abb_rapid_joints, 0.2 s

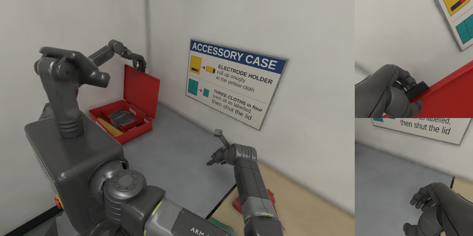R joints 86 79 -81 116 98 -52 40, 428 -250 993, -18 52 -84, 98 12 -14, 40, tips 15 20 124, 21 74 126, 4 74 125, -13 75 122, -28 77 109. L joints 110 61 -82 66 86 -62 3, 621 472 1175, 26 -2 -97, -97 4 -26, 23, tips 15 -30 123, 21 -66 125, 4 -69 125, -13 -68 122, -28 -70 109. Torso joints 278. Base. Camera -89 -469 1559, 64 53 -55, 67 -74 5
T_ROB_R: MoveAbsJ [86.1,79.2,-81.1,116.2,98.1,-52.0,40.4], vmax, fine, tool0;
T_ROB_R: g_MoveTo 39.8;
T_ROB_R: Set_thumb [14.6,19.6,124.4];
T_ROB_R: Set_index [20.9,74.4,125.6];
T_ROB_R: Set_middle [3.9,74.4,125.2];
T_ROB_R: Set_ring [-12.5,74.5,121.8];
T_ROB_R: Set_little [-27.6,76.7,109.2];
T_ROB_L: MoveAbsJ [110.2,60.8,-82.0,65.8,86.0,-62.5,3.1], vmax, fine, tool0;
T_ROB_L: g_MoveTo 23.2;
T_ROB_L: Set_thumb [15.4,-29.5,123.1];
T_ROB_L: Set_index [20.9,-66.2,124.9];
T_ROB_L: Set_middle [3.8,-69.3,124.7];
T_ROB_L: Set_ring [-12.9,-68.2,121.9];
T_ROB_L: Set_little [-27.6,-69.9,109.2];
Set_torso [278.2];
Set_base [0.0,0.0,0.0];

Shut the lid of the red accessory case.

T_ROB_R: g_MoveTo 39.5;
T_ROB_R: Set_thumb [14.7,19.4,124.4];
T_ROB_R: Set_index [20.9,73.7,125.5];
T_ROB_R: Set_middle [3.9,74.0,125.1];
T_ROB_R: Set_ring [-12.5,74.7,121.9];
T_ROB_R: Set_little [-27.5,76.4,109.1];
T_ROB_L: g_MoveTo 24.7;
T_ROB_L: Set_thumb [15.4,-26.3,124.3];
T_ROB_L: Set_index [21.0,-67.0,125.7];
T_ROB_L: Set_middle [4.0,-66.8,125.0];
T_ROB_L: Set_ring [-12.9,-67.9,121.9];
T_ROB_L: Set_little [-27.5,-69.5,109.2];
Set_base [0.2,0.1,0.0];
